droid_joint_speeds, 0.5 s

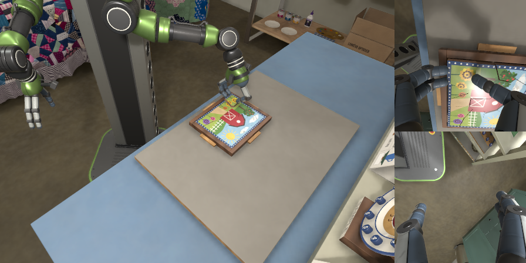R joints -8 -30 110 1 -106 1, 237 -196 834, 24 4 -97, 96 12 24, 126, tips 0 -75 146, 12 74 147, -12 74 147. L joints 95 -24 106 34 -58 121, 108 490 843, 0 0 -100, 67 75 0, 38, tips 0 28 129, 12 -27 131, -12 -27 131. Torso joints 766. Base. Camera 848 351 1496, -65 1 -76, -4 100 5

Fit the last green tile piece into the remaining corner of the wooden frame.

[0.00, 0.00, 0.00, 0.00, 0.00, 0.00, 0.00, 0.000, 0.000, 0.000, 0.000, 0.000, 0.000, 0.000, 0.000, 0.000, -0.02, 0.00, -0.02, 0.00, 0.03, 0.01, 0.82, 0.000, 0.010, 0.006, 0.000, -0.008, 0.004, 0.000, -0.008, 0.004, 0.000, 0.000, 0.000, 0.000]
